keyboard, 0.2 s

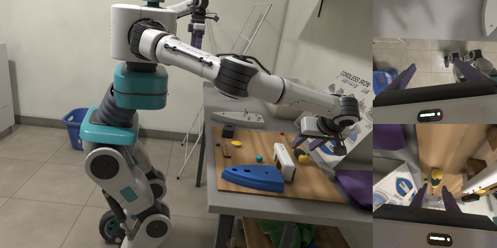R 424 391 914, 1 71 71, -100 -1 2, 47. L 63 240 1530, 0 100 0, 14 0 -99, 128. Base. Camera 451, 4 36 93, 100 -10 0

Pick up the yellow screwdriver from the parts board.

R> d1 f22
